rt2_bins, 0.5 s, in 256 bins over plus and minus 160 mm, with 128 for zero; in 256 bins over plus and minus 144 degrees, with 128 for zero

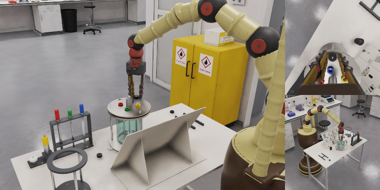R 690 205 235, 0 0 -100, -80 -59 0, 33. Base. Camera -375 920 810, 74 -53 -41, -58 -82 1

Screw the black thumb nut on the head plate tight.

0 128 128 128 128 128 183 190 128 128 128
